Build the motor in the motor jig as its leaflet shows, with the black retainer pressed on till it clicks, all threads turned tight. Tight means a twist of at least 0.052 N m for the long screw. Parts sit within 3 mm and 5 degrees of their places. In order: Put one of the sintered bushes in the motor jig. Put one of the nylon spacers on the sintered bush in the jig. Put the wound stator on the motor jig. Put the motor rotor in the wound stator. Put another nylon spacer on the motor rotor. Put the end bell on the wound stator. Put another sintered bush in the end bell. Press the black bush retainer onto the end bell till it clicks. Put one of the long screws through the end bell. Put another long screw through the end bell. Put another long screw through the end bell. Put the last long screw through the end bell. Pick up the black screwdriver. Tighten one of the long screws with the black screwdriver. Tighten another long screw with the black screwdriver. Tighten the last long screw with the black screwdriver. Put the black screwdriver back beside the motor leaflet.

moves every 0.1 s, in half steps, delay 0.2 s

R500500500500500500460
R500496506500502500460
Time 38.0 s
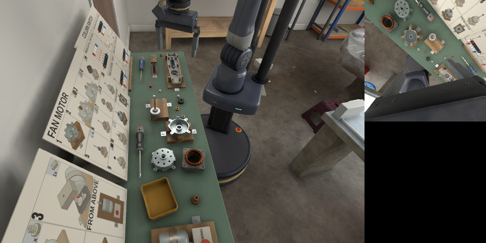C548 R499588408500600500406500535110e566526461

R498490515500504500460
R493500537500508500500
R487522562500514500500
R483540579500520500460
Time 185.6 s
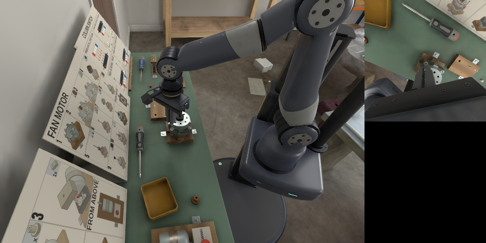C548 R497634369500600500420500560005e569531360

R499510499
R500510500
R501510499
R501512499
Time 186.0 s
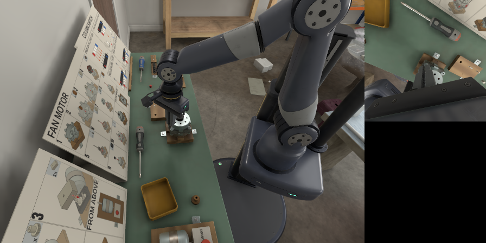C548 R497636369500600500420500560005e567531360

R501512499
R500510500
R500510500
R500510500
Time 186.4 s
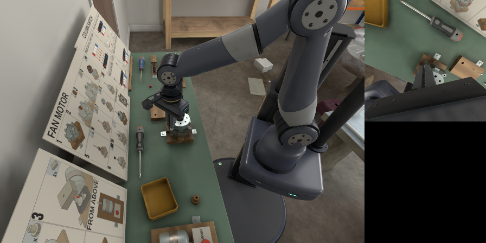C548 R497639369500600500420500560005e566532360

R500510500
R500510500
R501510499
R501510499
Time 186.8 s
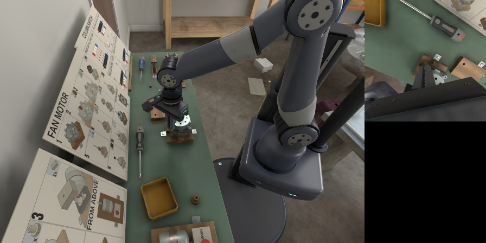C548 R496641369500600500420500560005e564532360

R500512500
R500512500
R501510501
R501506499
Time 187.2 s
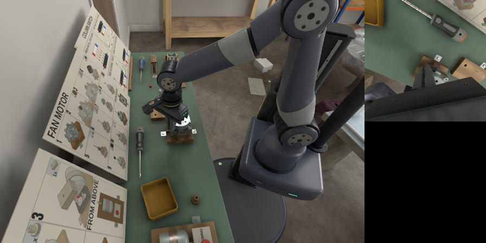C548 R496644369500600500420500560005e563533360

hold
R501500499
hold
hold
hold
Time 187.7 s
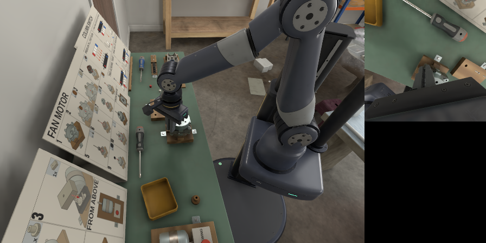C548 R497644369500600500420500560005e563533360

hold
hold
R501500499500500500510
R501500499500500500508
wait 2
R500490500
R500476500
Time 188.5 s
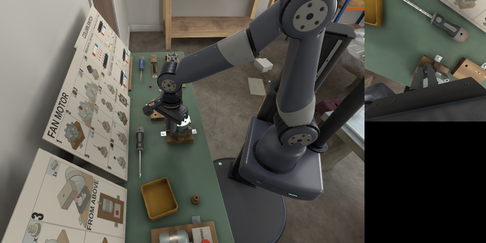C548 R497644369500600500420500560013e563533360

R498456504500502500500
R494438511500506500500
R486444526500516500507
R477472546500526500500
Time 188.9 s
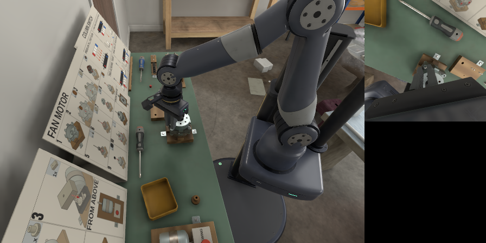C548 R496635370500600500421500562013e567531360

R470500558500532500500
R468514563500534500500
R468520563500534500500
R468520563501534501500
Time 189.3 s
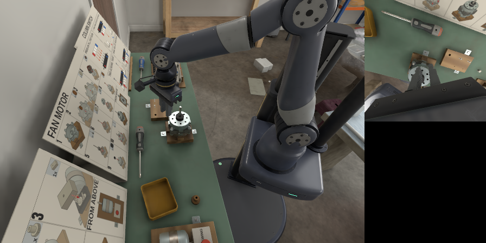C548 R491633380500600499435500576020e565533363

R468520563501534501500
R468520563501536501500
R468520563501536499500
R468520563501534499500
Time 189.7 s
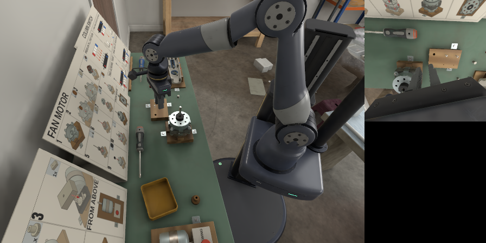C548 R484637394500600499457500590020e556537370

R473528556501530501500
R477540546501526501500
R485542531501518501500
R494534514
